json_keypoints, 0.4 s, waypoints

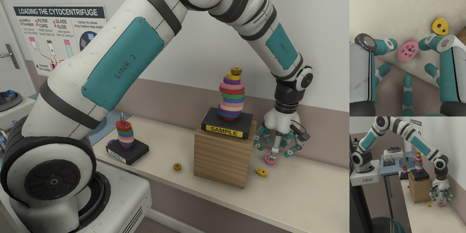R 558 -334 62, 2 0 -100, 32 95 1, 65, tips 0 -41 147, 39 -12 147, 24 33 147, -24 33 146, -39 -12 147. Camera -78 -296 523, 76 40 -51, 45 -89 -3
{"arm": {"points": [555.9, -333.8, 181.6, 544.8, -374.5, 61.4, 572.2, -293.6, 61.8], "thumb": [0.0, -40.5, 146.7], "index": [38.7, -12.1, 146.6], "middle": [23.8, 33.2, 146.6], "ring": [-23.8, 33.0, 146.3], "little": [-39.0, -12.5, 146.8]}}

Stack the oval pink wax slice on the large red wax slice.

{"arm": {"points": [556.2, -330.7, 135.3, 545.0, -371.9, 15.4, 571.8, -291.1, 15.4], "thumb": [0.0, -40.4, 146.2], "index": [38.9, -12.1, 146.7], "middle": [24.0, 33.2, 146.9], "ring": [-23.8, 33.0, 146.7], "little": [-39.7, -12.7, 146.7]}}
